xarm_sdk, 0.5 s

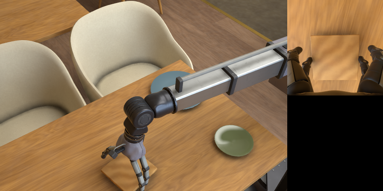R 161 897 38, -5 27 -96, 98 20 0, 126, tips 19 -88 137, 18 89 137, -18 73 146, -18 -74 146. Camera -328 1168 972, 57 -40 -72, -58 -82 0
arm.set_servo_cartesian([161.2, 896.5, 38.1, 180.0, -15.8, 101.5])
arm.set_gripper_position(850)
arm.move_thumb(18.9, -88.4, 136.9)
arm.move_index(18.4, 88.6, 137.1)
arm.move_middle(-18.4, 73.0, 146.0)
arm.move_ring(-18.4, -73.5, 145.5)

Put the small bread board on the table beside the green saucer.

arm.set_servo_cartesian([86.1, 796.0, 38.2, 180.1, -15.6, 101.5])
arm.set_gripper_position(849)
arm.move_thumb(18.9, -88.5, 137.3)
arm.move_index(18.4, 88.2, 137.5)
arm.move_middle(-18.4, 58.0, 150.4)
arm.move_ring(-18.4, -58.5, 149.9)
